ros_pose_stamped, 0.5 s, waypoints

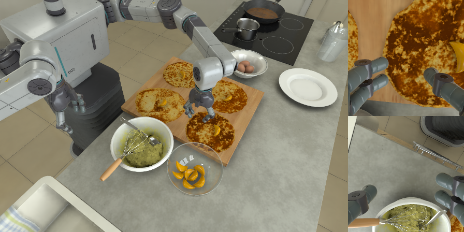R 384 -268 202, -1 0 -100, -47 88 0, 69, tips 0 -44 144, 12 43 145, -12 43 145. L 684 47 86, -3 1 -100, 100 5 -3, 42, tips 0 30 145, 12 -29 147, -12 -29 147. Camera 883 -449 761, -33 52 -79, 84 54 0
right_pose: {position: {x: 0.3839, y: -0.2679, z: 0.2022}, orientation: {x: 0.241, y: -0.971, z: 0.001, w: 0.003}}
right_gripper: {position: 0.0694}
right_thumb: {thumb_x: 0.0000, thumb_y: -0.0437, thumb_z: 0.1439}
right_index: {index_x: 0.0115, index_y: 0.0428, index_z: 0.1454}
right_middle: {middle_x: -0.0115, middle_y: 0.0428, middle_z: 0.1453}
left_pose: {position: {x: 0.6841, y: 0.0473, z: 0.0865}, orientation: {x: -0.690, y: -0.723, z: 0.008, w: 0.012}}
left_gripper: {position: 0.0420}
left_thumb: {thumb_x: 0.0000, thumb_y: 0.0300, thumb_z: 0.1454}
left_index: {index_x: 0.0115, index_y: -0.0290, index_z: 0.1468}
left_middle: {middle_x: -0.0115, middle_y: -0.0291, middle_z: 0.1467}

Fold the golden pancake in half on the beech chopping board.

right_pose: {position: {x: 0.3825, y: -0.2672, z: 0.1916}, orientation: {x: 0.241, y: -0.971, z: 0.004, w: 0.000}}
right_gripper: {position: 0.0692}
right_thumb: {thumb_x: 0.0000, thumb_y: -0.0440, thumb_z: 0.1439}
right_index: {index_x: 0.0115, index_y: 0.0430, index_z: 0.1458}
right_middle: {middle_x: -0.0115, middle_y: 0.0432, middle_z: 0.1457}
left_pose: {position: {x: 0.6831, y: 0.0469, z: 0.0793}, orientation: {x: -0.690, y: -0.724, z: 0.007, w: 0.008}}
left_gripper: {position: 0.0421}
left_thumb: {thumb_x: 0.0000, thumb_y: 0.0305, thumb_z: 0.1451}
left_index: {index_x: 0.0115, index_y: -0.0291, index_z: 0.1467}
left_middle: {middle_x: -0.0115, middle_y: -0.0292, middle_z: 0.1466}
